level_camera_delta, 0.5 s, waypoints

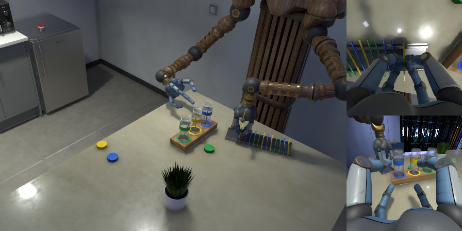R 135 994 1566, 53 0 -85, -60 70 -38, 97, tips 0 -58 179, 59 0 179, 0 58 179, -59 -1 179. L 429 1075 1380, -3 100 -3, -91 -4 -42, 8, tips 0 14 177, 13 -2 178, 1 -14 177, -12 2 177. Base. Camera 1123, 3 58 81, 100 -6 0

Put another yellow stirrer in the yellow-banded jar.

R500500500500500500501t500499499i500501499m500501500r500500500 L455380497467512524492t500494497i490506494m497508496r508495495 B500499500
